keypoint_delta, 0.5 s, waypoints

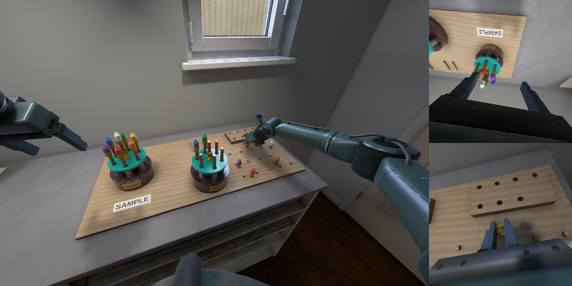R 171 445 622, -24 75 62, 93 0 37, 15. L -358 207 265, -8 89 44, -99 0 -17, 90. Base. Head -8 36. Camera 492, 0 59 81, 100 0 0

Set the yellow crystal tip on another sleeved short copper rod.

R492459490506500503495500498 B500500500 E500500
